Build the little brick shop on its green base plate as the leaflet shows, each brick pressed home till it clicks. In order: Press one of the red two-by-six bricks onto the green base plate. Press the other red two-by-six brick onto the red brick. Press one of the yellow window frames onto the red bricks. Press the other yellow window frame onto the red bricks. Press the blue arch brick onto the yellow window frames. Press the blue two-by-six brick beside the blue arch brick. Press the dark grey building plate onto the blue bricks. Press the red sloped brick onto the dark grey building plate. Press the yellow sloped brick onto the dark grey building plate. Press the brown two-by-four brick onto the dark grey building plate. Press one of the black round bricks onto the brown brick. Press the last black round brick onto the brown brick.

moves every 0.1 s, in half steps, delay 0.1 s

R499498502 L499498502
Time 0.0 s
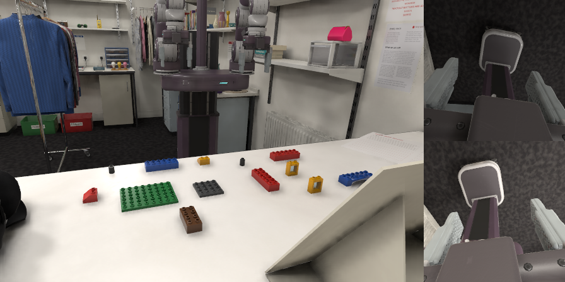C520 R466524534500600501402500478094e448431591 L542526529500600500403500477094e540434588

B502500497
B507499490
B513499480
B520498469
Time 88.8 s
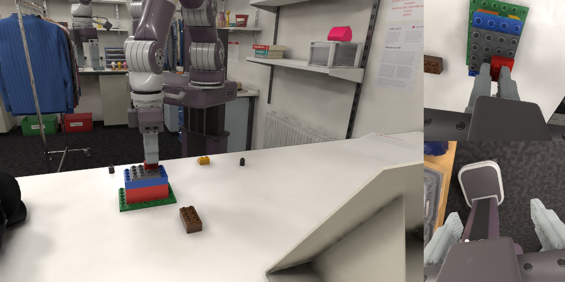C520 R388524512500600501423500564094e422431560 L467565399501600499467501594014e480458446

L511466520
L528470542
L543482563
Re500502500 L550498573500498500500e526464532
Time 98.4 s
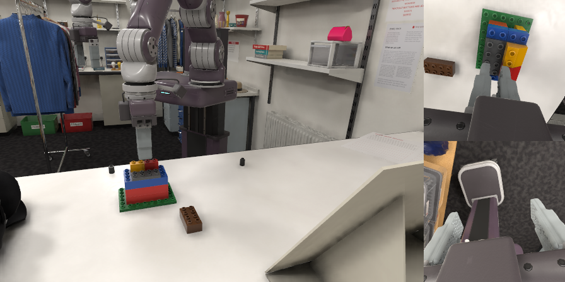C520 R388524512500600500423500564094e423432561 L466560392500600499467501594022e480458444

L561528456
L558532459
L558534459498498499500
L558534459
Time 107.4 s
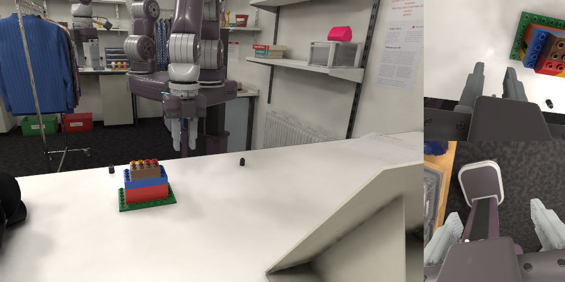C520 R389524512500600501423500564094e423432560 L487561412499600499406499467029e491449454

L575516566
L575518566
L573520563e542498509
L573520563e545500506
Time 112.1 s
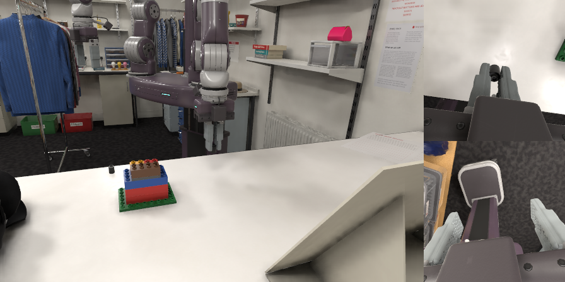C520 R389524512500600500423500564094e423433561 L501565422501600500406501467015e500448457

L432474439
L432476439
L430478439
L430482439
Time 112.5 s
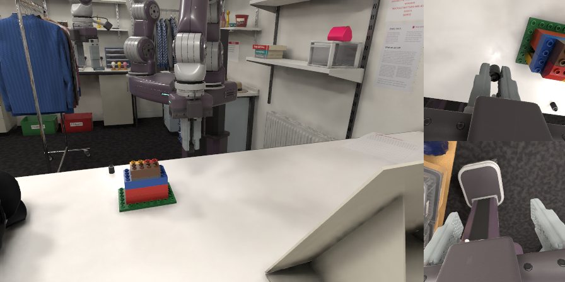C520 R389524512500600500423500564094e423433561 L487560409501600501406501467015e492450454

L430488439
L440496447
L450502458
L468506472
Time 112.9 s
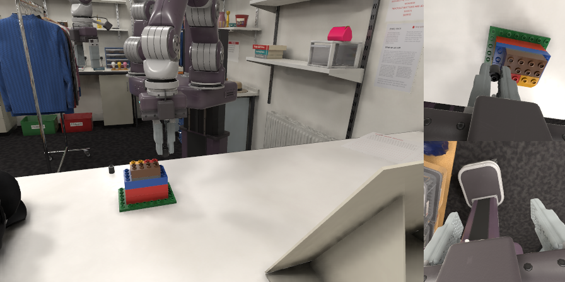C520 R388524512500600500423500564094e423433561 L474558396501600501406501467015e485455447

L482508486
L493506495
hold
hold
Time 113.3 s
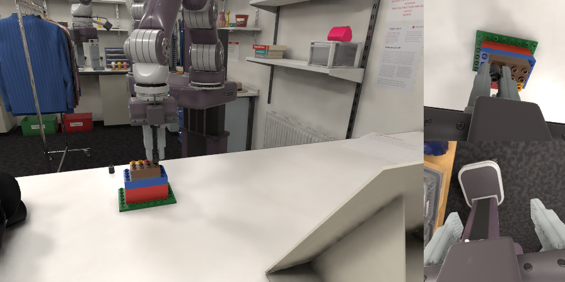C520 R389524512500600500423500564094e423433561 L470560393500600500406500467015e483458444

hold
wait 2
L500496504
hold
hold
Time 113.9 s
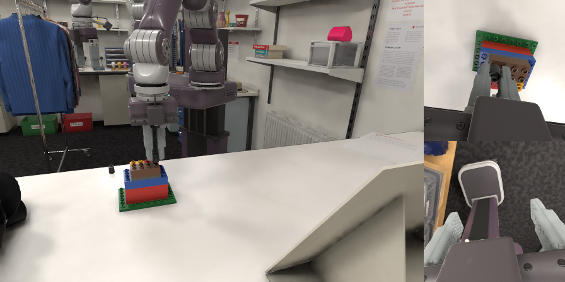C520 R388524512500600501423500564094e423433561 L470560393500600500406500467015e483458444

hold
L503504503
L503508503
L501508503
L501506503
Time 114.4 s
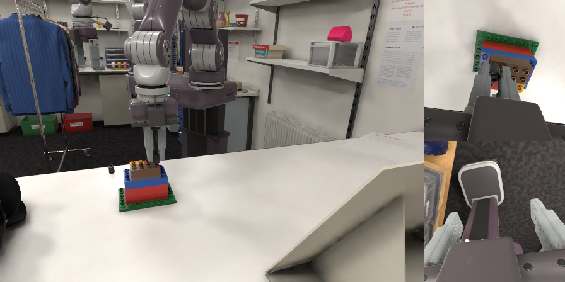C520 R388524512500600501423500564094e423433561 L470561393500600500406500467015e483459444

L501504503
L501504503
L501506503
L501508503
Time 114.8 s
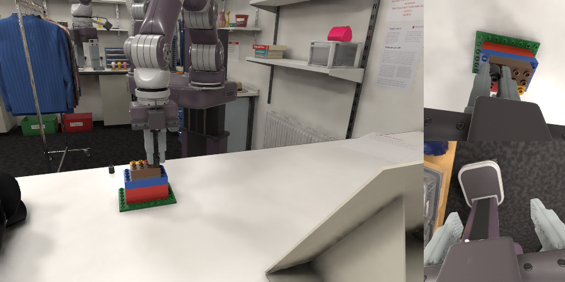C520 R388524512500600501423500564094e423433561 L470562393500600500406500467015e483460444

L501508503
L501506503
L501506503
hold
hold
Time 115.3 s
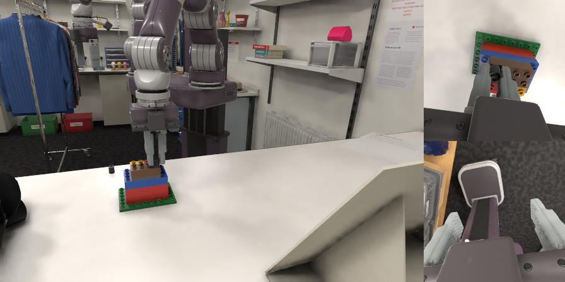C520 R388524512500600500423500564094e423433561 L470563393500600500406500467015e483460443

L500498500
hold
hold
hold
L501500503500500500514
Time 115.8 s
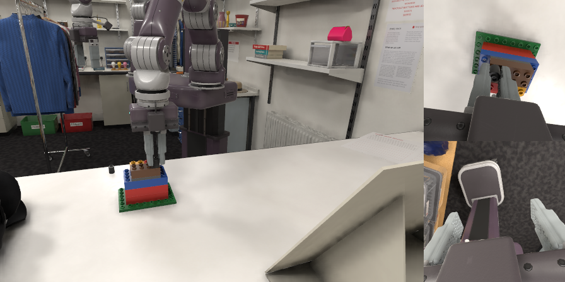C520 R388524512500600501423500564094e423433561 L470563393500600500406500467015e483460443

hold
L501498503
L498484506
L496468509
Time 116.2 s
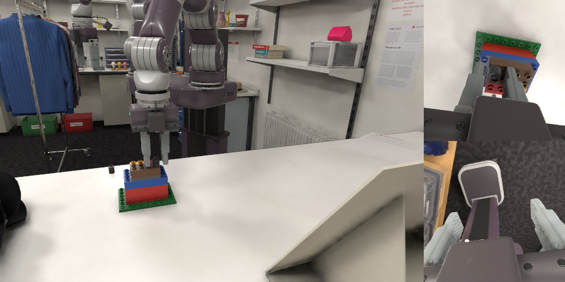C520 R388524511500600501423500564094e423433561 L471563393500600500406500467029e483460443

L481460525
L461462542
L445478555
L437500563
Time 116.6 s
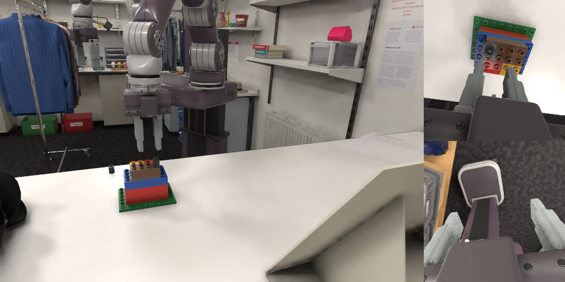C520 R389524512500600501423500564094e423433561 L465556398500600500406500467029e481455448

L436520565
L438530561
L441536560
L442538561
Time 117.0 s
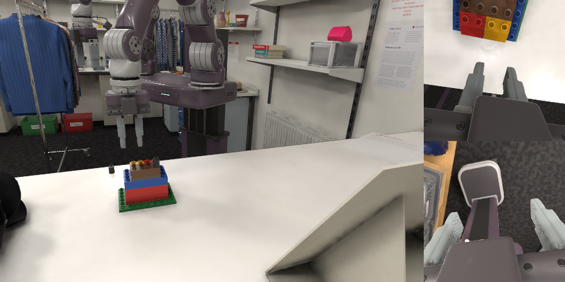C520 R388524512500600501423500564094e423433561 L451560411501600500406500467029e473453454

L442540562
L440540562
L447536556
L457530547
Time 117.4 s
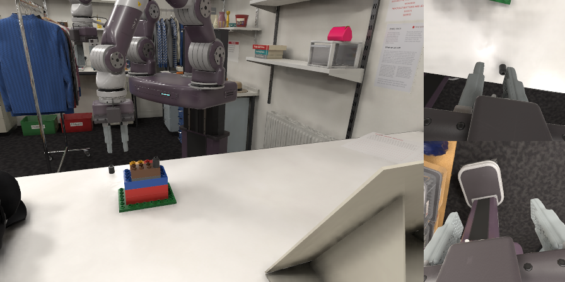C520 R388524512500600501423500564094e423433561 L438569423501600500406501467029e464457457

L468522534
L480514522
L490506513
hold
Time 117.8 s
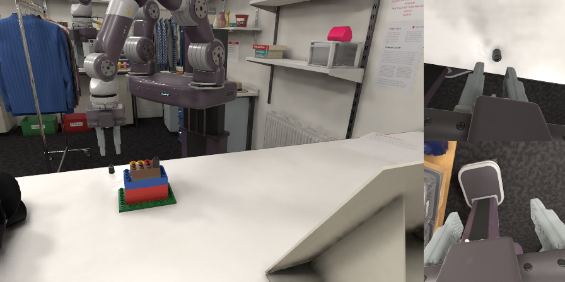C520 R388524512500600501423500564094e423433561 L431574429501600500406501467029e458459459

hold
hold
hold
L502520494
L501540487
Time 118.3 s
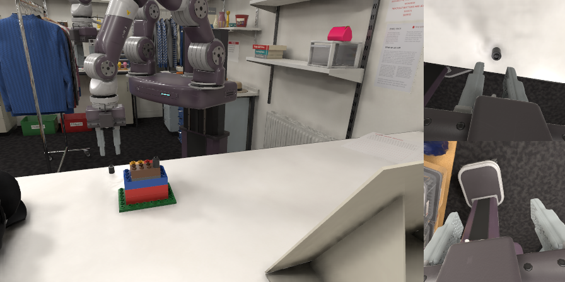C520 R388524512500600500423500564094e423433561 L431574429500600500406500467029e458460459

L502548490
L502542496
L502530501
L503518503
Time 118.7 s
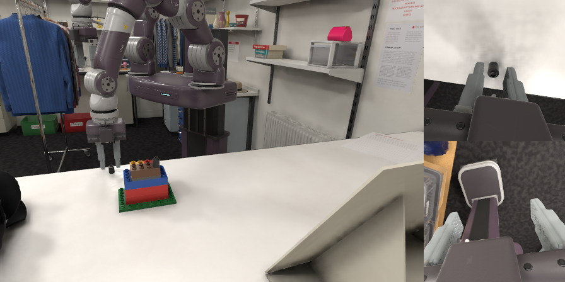C520 R388524512500600500423500564094e423433561 L431584427500600501406501467029e455467454

L501506503
hold
hold
L502498501499500502478
